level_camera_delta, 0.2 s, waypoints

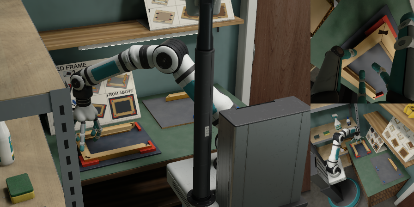R -301 910 1565, -2 100 0, 95 2 30, 55, tips 0 -35 147, 112 -37 130, 21 28 147, -22 29 147, -111 -36 131. Base. Camera 976, -1 44 90, 100 2 0

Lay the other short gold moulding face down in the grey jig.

R538497531501516500499t500500500i500500500m500500499r501500500l498500499 B500500500
